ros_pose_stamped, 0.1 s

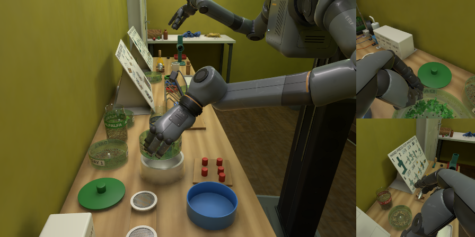R 539 -449 1135, 56 12 -82, 23 -97 1, 96, tips 17 -13 122, 29 106 123, 6 107 125, -18 107 121. L 504 414 916, 47 -18 -86, -35 -94 0, 0, tips 16 -41 123, 24 -52 125, 6 -52 123, -13 -47 121. Base. Camera 384 983 1273, 8 -90 -43, -100 -9 1
right_pose: {position: {x: 0.5393, y: -0.4486, z: 1.1351}, orientation: {x: -0.947, y: -0.109, z: -0.301, w: 0.031}}
right_gripper: {position: 0.0960}
right_thumb: {thumb_x: 0.0169, thumb_y: -0.0127, thumb_z: 0.1219}
right_index: {index_x: 0.0291, index_y: 0.1060, index_z: 0.1235}
right_middle: {middle_x: 0.0056, middle_y: 0.1071, middle_z: 0.1246}
right_ring: {ring_x: -0.0180, ring_y: 0.1069, ring_z: 0.1210}
left_pose: {position: {x: 0.5040, y: 0.4143, z: 0.9159}, orientation: {x: 0.950, y: -0.171, z: 0.256, w: 0.047}}
left_gripper: {position: 0.0000}
left_thumb: {thumb_x: 0.0162, thumb_y: -0.0405, thumb_z: 0.1227}
left_index: {index_x: 0.0239, index_y: -0.0516, index_z: 0.1249}
left_middle: {middle_x: 0.0056, middle_y: -0.0520, middle_z: 0.1234}
left_ring: {ring_x: -0.0126, ring_y: -0.0473, ring_z: 0.1208}
base: {forward: 0.0000, left: 0.0000, turn_left: 0.000}

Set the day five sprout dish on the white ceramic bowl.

right_pose: {position: {x: 0.5390, y: -0.4493, z: 1.1356}, orientation: {x: -0.947, y: -0.109, z: -0.301, w: 0.031}}
right_thumb: {thumb_x: 0.0168, thumb_y: -0.0127, thumb_z: 0.1219}
right_index: {index_x: 0.0291, index_y: 0.1059, index_z: 0.1235}
right_middle: {middle_x: 0.0056, middle_y: 0.1070, middle_z: 0.1246}
right_ring: {ring_x: -0.0180, ring_y: 0.1068, ring_z: 0.1211}
left_pose: {position: {x: 0.5004, y: 0.4182, z: 0.9018}, orientation: {x: 0.950, y: -0.162, z: 0.257, w: 0.078}}
left_thumb: {thumb_x: 0.0238, thumb_y: -0.0767, thumb_z: 0.1016}
left_index: {index_x: 0.0219, index_y: -0.0273, index_z: 0.1117}
left_middle: {middle_x: 0.0056, middle_y: -0.0434, middle_z: 0.1190}
left_ring: {ring_x: -0.0126, ring_y: -0.0417, ring_z: 0.1180}
